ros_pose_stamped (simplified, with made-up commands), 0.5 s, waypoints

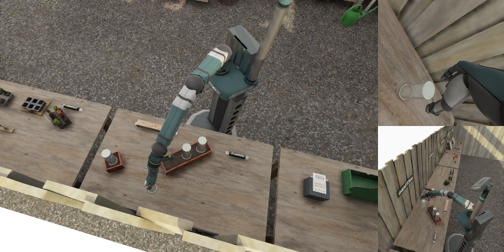R 737 394 179, 26 -19 -95, 59 81 0, 51, tips 15 2 124, 15 92 125, 6 44 74. Base. Camera 703 731 1376, -24 -39 -89, -88 48 2
pose: {position: {x: 0.7367, y: 0.3944, z: 0.1795}, orientation: {x: 0.305, y: 0.938, z: -0.053, w: 0.156}}
gripper: {position: 0.0506}
thumb: {thumb_x: 0.0151, thumb_y: 0.0021, thumb_z: 0.1243}
index: {index_x: 0.0149, index_y: 0.0917, index_z: 0.1254}
middle: {middle_x: 0.0061, middle_y: 0.0437, middle_z: 0.0740}
base: {forward: 0.0000, left: 0.0000, turn_left: 0.000}

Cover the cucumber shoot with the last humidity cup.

pose: {position: {x: 0.7483, y: 0.3975, z: 0.1644}, orientation: {x: 0.300, y: 0.938, z: -0.053, w: 0.166}}
gripper: {position: 0.0510}
thumb: {thumb_x: 0.0151, thumb_y: 0.0017, thumb_z: 0.1243}
index: {index_x: 0.0156, index_y: 0.0914, index_z: 0.1253}
middle: {middle_x: 0.0061, middle_y: 0.0437, middle_z: 0.0741}
